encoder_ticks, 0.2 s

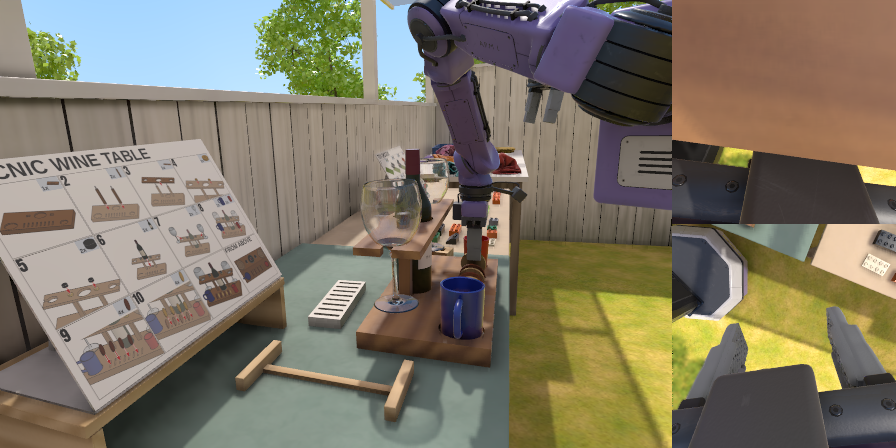R joints 153 74 46 117 -30 -106 13, 430 -297 1125, 10 18 -98, 87 -50 -1, 70. L joints 116 -3 42 98 -47 -49 118, 421 -11 844, 0 0 -100, 48 -88 0, 5. Torso joints 771. Base. Camera -105 809 1153, 75 -62 -24, -64 -76 -5
3789,2887,2570,3380,1702,841,2190,70,3364,2011,2522,3162,1510,1489,3388,5,771,0,0,2048

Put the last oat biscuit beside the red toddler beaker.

3789,2887,2570,3381,1702,841,2191,70,3353,2003,2515,3155,1503,1499,3387,6,771,0,0,2048
